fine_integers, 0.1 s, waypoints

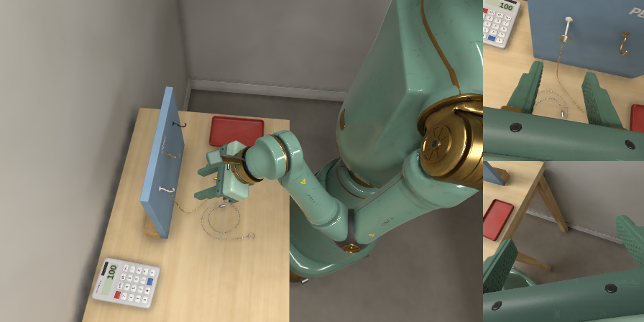R 397 -475 1138, 60 48 -64, 60 -80 -3, 110. L 460 248 1043, 68 4 -73, 7 -100 1, 45. Camera 361 545 1710, 3 -48 -88, -99 -14 4
39723,-47490,113765,-24764,-8021,-11421,11000,46028,24819,104308,-29010,-1133,-11499,4474

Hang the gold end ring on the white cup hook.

done
